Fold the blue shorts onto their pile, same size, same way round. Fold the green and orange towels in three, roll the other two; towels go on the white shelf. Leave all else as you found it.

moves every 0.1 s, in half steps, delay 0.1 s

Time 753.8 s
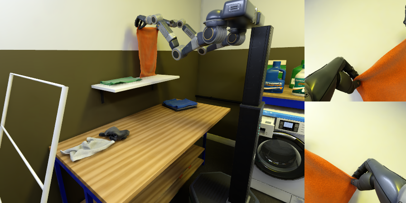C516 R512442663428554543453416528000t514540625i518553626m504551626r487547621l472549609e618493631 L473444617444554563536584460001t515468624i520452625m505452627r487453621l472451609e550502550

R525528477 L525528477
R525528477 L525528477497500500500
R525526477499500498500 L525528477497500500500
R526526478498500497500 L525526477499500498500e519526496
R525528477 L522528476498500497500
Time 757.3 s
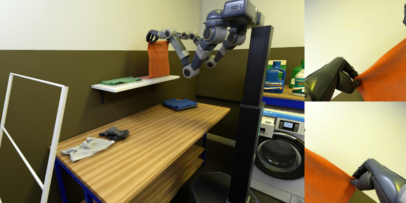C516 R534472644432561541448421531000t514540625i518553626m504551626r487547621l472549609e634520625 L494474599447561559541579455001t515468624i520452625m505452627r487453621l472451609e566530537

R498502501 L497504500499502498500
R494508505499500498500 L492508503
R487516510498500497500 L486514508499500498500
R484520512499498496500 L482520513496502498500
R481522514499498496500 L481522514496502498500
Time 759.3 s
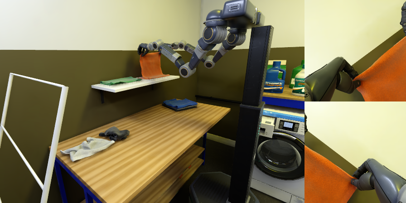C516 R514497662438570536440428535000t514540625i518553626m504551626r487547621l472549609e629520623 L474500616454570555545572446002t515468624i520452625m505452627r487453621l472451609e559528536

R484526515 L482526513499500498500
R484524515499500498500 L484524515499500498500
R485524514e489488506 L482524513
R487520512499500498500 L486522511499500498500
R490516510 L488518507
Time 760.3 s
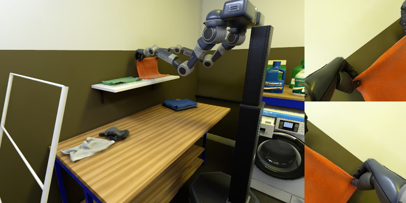C516 R507507667439571535438430535000t514541625i518553626m504551626r487547621l472549609e626518623 L468509622455571554546570445002t515468624i520452625m505452627r487453621l472451609e557526537

R502498499
hold
L500498497
hold
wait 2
R507502492 L505502494
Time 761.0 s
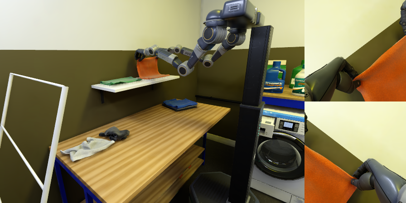C516 R507507667439571535438430536000t514541625i518553626m504551626r487547621l472549609e626518623 L468509622455571554546570445002t515468624i520452625m505452627r487453621l472451609e557526537

R510508490 L508506491
R514512489 L512510489500502500500
R518516484 L515514486
R519520481 L515516484
R520522483 L517518483500502500500
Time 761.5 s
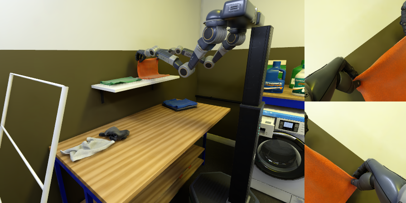C516 R510510665439571535438430536000t514541625i518553626m504551626r487547621l472549609e629523620 L470512620456571554545570445002t515468624i520452625m505452627r487453621l472451609e559530534

R521522482501498502500 L517520483501502502500
R521522482 L517520483501502502500
R520522483 L517520483
R520522483 L517520483500502500500
R520524483 L517522483
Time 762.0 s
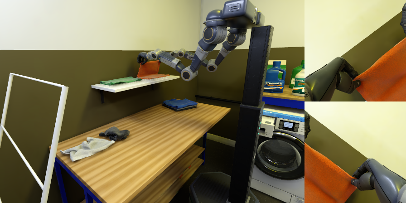C516 R515517660438571535439429535000t514541625i518553626m504551626r487547621l472549609e634530616 L475518616456571555544571444002t515468624i520452625m505452627r487453621l472451609e563535529

R518524484501498502500 L517522483501502502500
R518524484 L517522483
R520524483501500502500 L517522483503500500500
R520524483 L520524483503500500500
R520524483501500502500 L519524481501500502500
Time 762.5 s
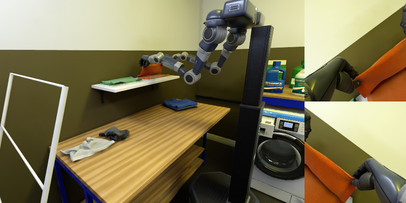C516 R520524656437570535439428534000t514541625i518553626m504551626r487547621l472549609e640536610 L479525612456570557543572445001t515468624i520452625m505452627r487453621l472451609e567541522

R518524484 L517524483501500502500
R518524484501500502500 L517524483
R516524485 L518526484501500502500
R518526487501500502500 L516526485
R518526487 L516526485501500502500
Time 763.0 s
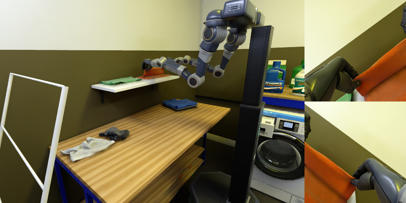C516 R525531652436568536440427533000t514541625i518553626m504551626r487547621l472549609e644542603 L484532608455568558542573446001t515468624i520452625m505452627r487453621l472451609e572545515

R515526486501500502500 L514528485
R513526488 L512526486503500500500
R513524490501500502500 L512524489
R510518493 L510520490
R508514494 L507514492
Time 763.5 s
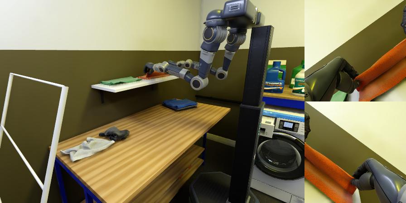C516 R528538649435567537442426532000t514541625i518553626m504551626r487547621l472549609e648545597 L487539605455567559541574447001t515468624i520452625m505452627r487453621l472451609e575547509

R505508496
R503502498
L500498497
hold
R502496499
R500490500 L500490497
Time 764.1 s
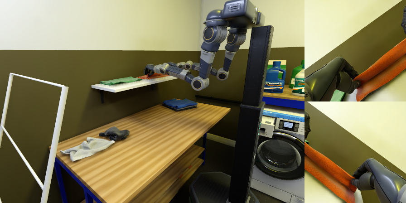C516 R529540649435567536441426532000t514541625i518553626m504551626r487547621l472549609e648545596 L488541604455567559541574447001t515468624i520452625m505452627r487453621l472451609e575548509

R497480502 L498482501
R494470505499502498500 L495474504
R492464509 L494468505499500498500
R490462510e485480536 L492464506497498500500
R488458511499500498500e483476540 L490460507497498500500
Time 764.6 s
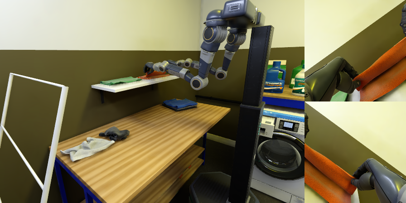C516 R526533651436568536441426533000t514541625i518553626m504551626r487547621l472549609e645542601 L486535606455568558542574447001t515468624i520452625m505452627r487453621l472451609e574546513

R487458512498502497500e477476537 L489460508
R484458512e475476533 L487462510499500498500
R485458514 L486462511
R485458514500500497500 L484460512499498498500
R484458515 L482458513
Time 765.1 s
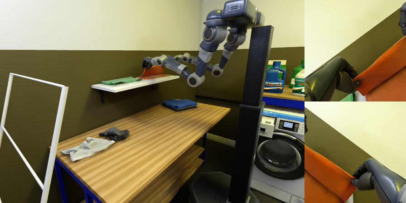C516 R522522655437569536440428535000t514541625i518553626m504551626r487547621l472549609e639536610 L482524609455569557543572446001t515468624i520452625m505452627r487453621l472451609e569541522

R482456516499500498500 L484456515499500498500
R480456517499500498500 L481458514496500498500e475468541
R479460518499500498500 L477460517e475466541
R479470518499500498500 L477468519499500498500
R477478519 L474478519
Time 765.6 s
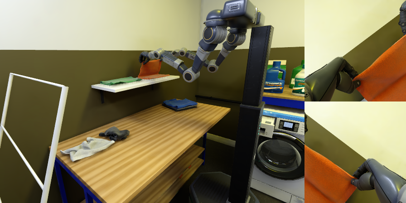C516 R516512660439571535439429535000t514541625i518553626m504551626r487547621l472549609e632527618 L477514614456571555545570445002t515468624i520452625m505452627r487453621l472451609e563534531

R474488522500500497500 L474488522
R472494523 L472494523
R472498523 L471498521
R474498522 L474498522500500500500
R479498518 L479498518
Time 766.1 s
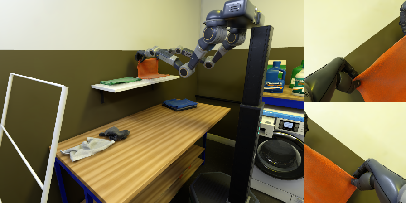C516 R508510667440572535437431536000t514541625i518553626m504551626r487547621l472549609e626519622 L468512621456572554545570444002t515468624i520452625m505452627r487453621l472451609e557527536

R485498514 L484498512
R494498505
hold
hold
hold
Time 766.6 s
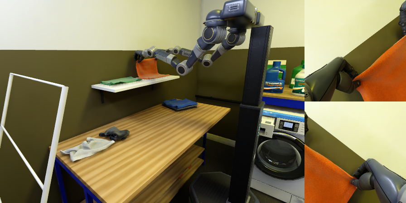C516 R505509669440572535438430535000t514541625i518553626m504551626r487547621l472549609e624517622 L465512624456572554545570444002t515468624i520452625m505452627r487453621l472451609e555525537

hold
hold
R506504495 L502502496
R510510490 L507506492500502500500
R515514486 L513512488
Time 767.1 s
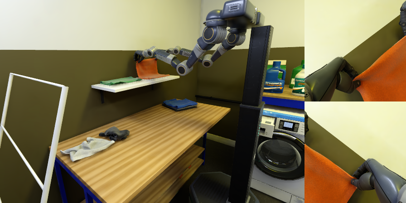C516 R506511669440572535438430536000t514541625i518553626m504551626r487547621l472549609e625519622 L466513624457572554545570444002t515468624i520452625m505452627r487453621l472451609e555526536

R518518484501500502500 L515516484
R520522483 L518518484501500502500
R521522482 L518520484501502502500
R521522482501498502500 L517522483
R521524482 L517522480
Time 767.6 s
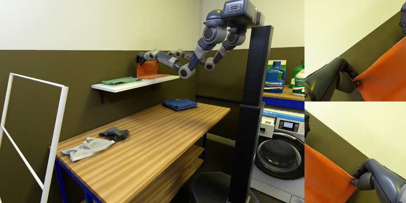C516 R511517665439571535438429535000t514541625i518553626m504551626r487547621l472549609e630526618 L470518620457571555544570444002t515468624i520452625m505452627r487453621l472451609e559532532

R521524482 L520522483
R523524481 L520520483503502500500
R523524481501498502500 L520520480
R520522480 L519522479502500503500
R520522480500500503500 L520522480
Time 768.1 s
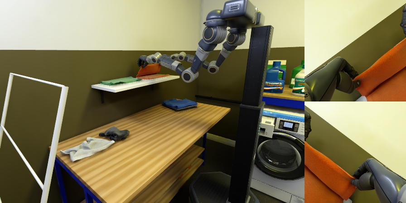C516 R516524660438570535439428533000t514541625i518553626m504551626r487547621l472549609e636533613 L475525615456570557543572445001t515468624i520452625m505452627r487453621l472451609e564538526

R523522481501500504500 L522522479501500502500
R523522481 L522522479503500500500
R523522481501500502500 L523522481504500502500
R523522481501500502500 L523522481
R523522481502500503500 L522522479501500502500
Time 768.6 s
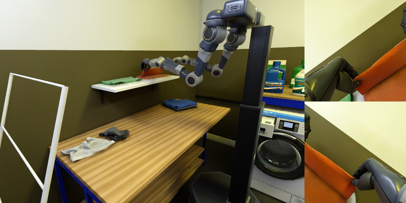C516 R522530655436568536441427533000t514541625i518553626m504551626r487547621l472549609e641540605 L481531610455568558542574447001t515468624i520452625m505452627r487453621l472451609e569543518

R523522481 L522522479501500502500
R523522481501500502500 L523524481502500503500
R521522482502500503500 L522522479504500502500
R521522482 L522522479503500500500
R521520482501500502500 L520520480501500502500
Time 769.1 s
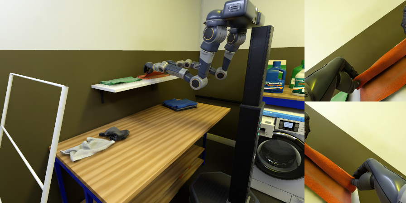C516 R527537650434565537443424532000t514541625i518553626m504551626r487547621l472549609e647545597 L487538605454565560540576448001t515468624i520452625m505452627r487453621l472451609e574547510

R520518483502500503500 L520518483501500502500
R516516488 L515516486501500502500
R513512490 L512510489
L507504492
hold
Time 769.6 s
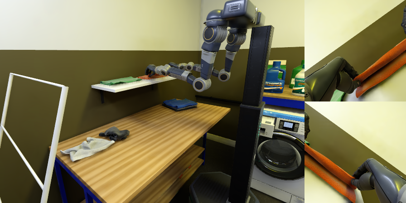C516 R531541647433564538444423531000t514541625i518553626m504551626r487547621l472549609e650547591 L490542602453564560540576449001t515468624i520452625m505452627r487453621l472451609e577549505

hold
hold
R505500496 L504498495
R508500494 L507498492
R510498493 L508498491
R510498493 L508498491
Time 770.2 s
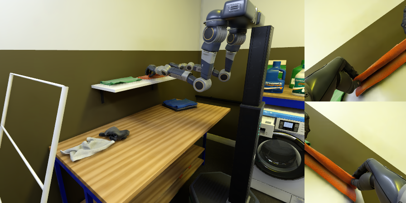C516 R531541646433564538444423531000t514541625i518553626m504551626r487547621l472549609e651547590 L491542602453565560540576449001t515468624i520452625m505452627r487453621l472451609e578549504

hold
hold
hold
Rt504530486i501481492
Rt503520491i502489495m500498497r500505501l499505501 Lt503478492i500508496m500502496r500495501l499495501
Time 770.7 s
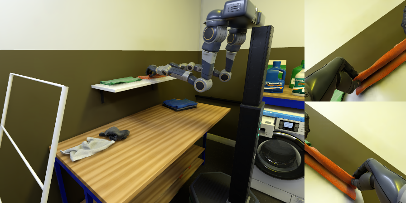C516 R532541646433564538444423531000t514541625i518553626m504551626r487547621l472549609e651548590 L492542601453565560540576449001t515468624i520452625m505452627r487453621l472451609e578549503

Rt501500497i502504499m500509499r499515501l498514501 Lt501494498i501491501m499489499r499485501l499486501
Rt499485499i500516500m500513499r500517501l500520501 Lt500507500i500482501m500482499r499482501l500480500
Rt499482500i499515499m500516500r501517500l501514500 Lt500510501i499481500m500486499r501488499l501486499
Rt500485501i500512499m500511501r501509499l501507499 Lt500511501i499486499m500488500r501491499
Rt500494501i500504500m500505501l501504499 Lt500504500i500495499m500495500l501495499
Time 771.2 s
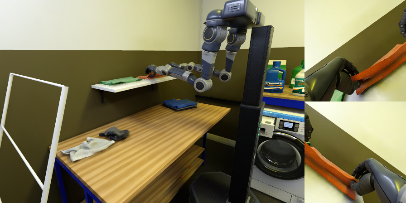C516 R532541646433564538444423531025t515527624i521568625m504567625r487568622l472568610e651548590 L491542601453565560540576449025t515474624i521433626m504434625r487435621l472432609e578549503

Rt500499500i500501500r500501500
Ri500499500
Rt500501500l500501500
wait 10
L503498500
hold
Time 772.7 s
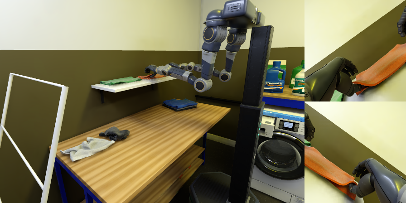C516 R532541646433564538444423531030t515524624i521570625m504569625r488570622l472572609e651548590 L492542601453565560540576449031t515476624i521430625m504430625r487431621l473428609e578549503

hold
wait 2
R507500492498500497500 L508498494499502498500
R512500489496498495500 L514498489496502495500
R518498484496498491500e516496515 L520496483492502493500
R523498481493496488500e518496514 L525494479490504493500
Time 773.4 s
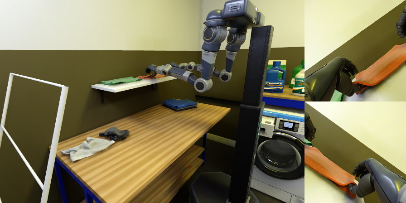C516 R534541644435567536441426532030t515524624i521570625m504569625r488570622l472572609e653547591 L493542600455567559541574447031t515476624i521430625m504430625r487431621l473428609e580549503

R528498477492496486500e516498508 L528496477487504492500
R528498474491496484500 L528498474486504491500
R528496474493498483500 L530496473486502488500
R530494473494500485500 L530494473486500488500
R530494473492500486500 L528494474486500491500
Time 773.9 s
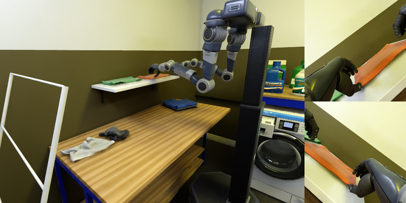C516 R541541638444578529431437535030t515524624i521570625m504569625r488570622l472572609e657548590 L501541593463578551546563437031t515476624i521430625m504430625r487431621l473428609e582550500

R528492474492500486500 L528492474488500491500
R527486475496500491500 L529486476492500493500
R528480474498500494500 L529480476495500496500
R527474475 L528474477
R523470481499500498500 L525470479497500500500
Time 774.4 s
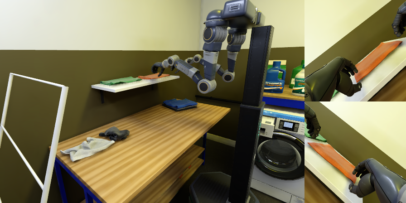C516 R549538631452584525425446538030t515524624i521570625m504569625r488570622l472572609e658548587 L509538586468584544549555432031t515476624i521430625m504430625r487431621l473428609e583550498

R516468485499500498500 L516468485
R510468493499500498500 L508466494499500498500
R505466496 L505466496
R502466496 L503466498
R504464495 L504464495e491492532
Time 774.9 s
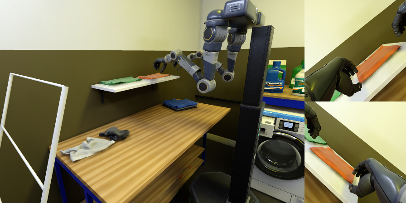C516 R552529628453585525425447539030t515524624i521570625m504569625r488570622l472572609e656547593 L512529584469584543550553432031t515476624i521430625m504430625r487431621l473428609e581550502

R504460495 L504460495
R505458496 L505458496
R503458498e487478547 L503458498
R502460496 L503460498
R503462498 L502462499
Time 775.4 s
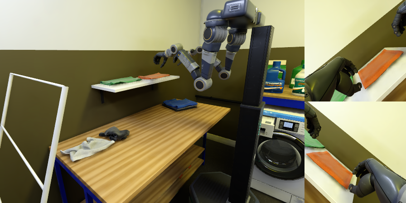C516 R552518628453584525425447539030t515524624i521570625m504569625r488570622l472572609e653542603 L513518583469584543550553432031t515476624i521430625m504430625r487431621l473428609e578547511

R502468499 L500468497
R500476497 L502476496
R502486496 L502486496
R502494496
hold
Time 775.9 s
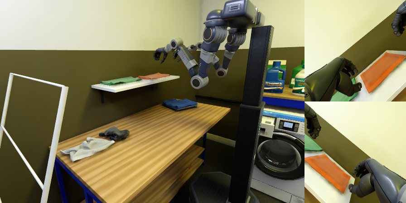C516 R553512628453585525425447539030t515524624i521570625m504569625r488570622l472572609e651539608 L512512583469585543550553432031t515476624i521430625m504430625r487431621l473428609e575546515

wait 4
L500500497
hold
hold
L502500499
hold
R497500502t500505500i500495500m500495500r500495500l500495500 L497502502500502500500t500495500i500503500m500505500r500504500l500505500
R486504511499500498500 L488504511499502498500
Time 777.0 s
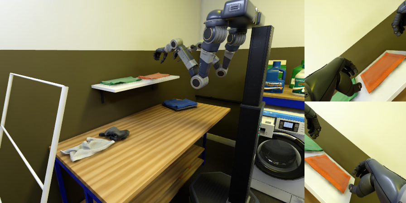C516 R552512628453585525425447539029t515525624i521569625m504569625r488569622l472571609e651539608 L512512583469585543550553432030t515476624i521431625m504431625r487431621l473428609e575546515

R471508519t500505500i500495500m500495500r500494500l500495500 L477508522i500503500m500505500r500504500l500505500
R460514527500498497500t500504500i500495500m500495500r500495500l500494500 L467512532499502498500t500496500i500503500m500505500r500504500l500505500
R453520534500498497500t500504500i500495500m500495500r500495500l500494500 L461520539497502500500i500503500m500505500r500504500
R450522537499498498500t500504500i500495500m500495500r500494500l500494500 L458524541497502500500t500497500i500503500m500505500r500504500l500504500
R452526536499500498500t500504500i500495500m500495500r500494500l501494500 L460526540499502498500t500497500i500503500m500505500r500504500l500504500
